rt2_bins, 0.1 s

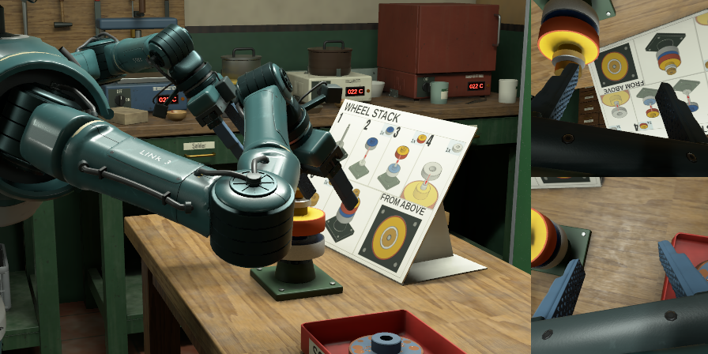R 470 -186 205, 58 18 -79, 30 -95 0, 76. L 454 98 237, 57 -17 -80, 53 83 19, 80. Base. Camera -119 -1277 513, 40 89 -22, 91 -41 0

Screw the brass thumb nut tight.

0 128 128 128 128 128 128 78 128 128 128 128 128 128 70 128 128 128
